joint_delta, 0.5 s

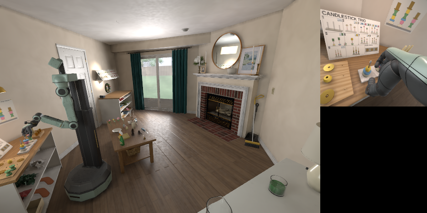R joints 56 -9 134 -14 -85 45, 303 -368 183, 31 -6 -95, -16 -99 1, 25, tips 22 26 128, 22 87 130, 8 53 89, -13 48 80. Torso joints 685. Base. Camera 1353 1292 853, -94 -16 -29, -15 99 -4

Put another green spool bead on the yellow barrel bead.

R304516419406518661499t500501500i500499500m500500500r500501499 B500500500
